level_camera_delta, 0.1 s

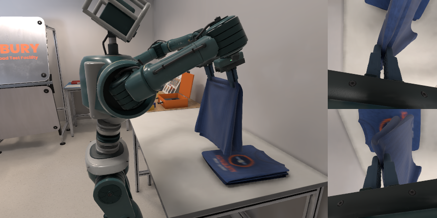R 292 148 868, 32 94 9, -90 33 -27, 7. L 240 146 1066, 33 94 10, -90 34 -27, 7. Base. Camera 581, 0 28 96, 100 1 0

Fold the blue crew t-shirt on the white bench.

R500500500500500500497 L500500499500500500499
